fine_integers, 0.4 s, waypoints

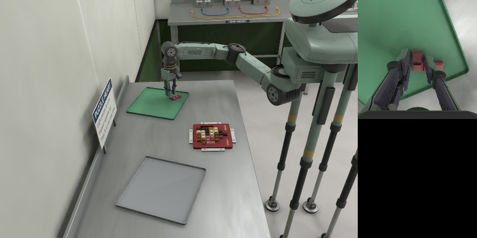R 758 -209 894, 2 0 -100, -73 -68 -1, 25. Base. Camera 622 1196 1712, 6 -81 -58, -100 -4 -5
75793,-20878,89394,-28730,12555,-341,2456,0,0,0

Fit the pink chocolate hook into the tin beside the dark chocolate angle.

72756,-19975,90795,-28775,12570,-728,6832,0,0,0
